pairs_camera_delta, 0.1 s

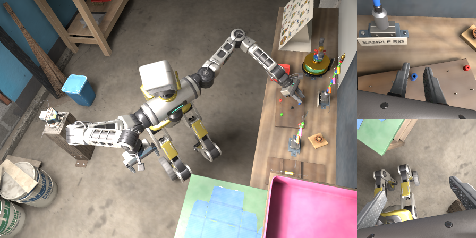R -140 181 1156, 19 51 84, -82 56 -16, 110. L 669 -113 1495, 71 63 30, -54 77 -35, 25. Base. Camera 1388, -19 -51 -84

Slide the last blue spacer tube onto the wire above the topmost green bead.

R: position x=+0 y=+0 z=+0 | L: position x=+4 y=+12 z=+17 | base forward=+0 left=+0 turn_left=+0.0
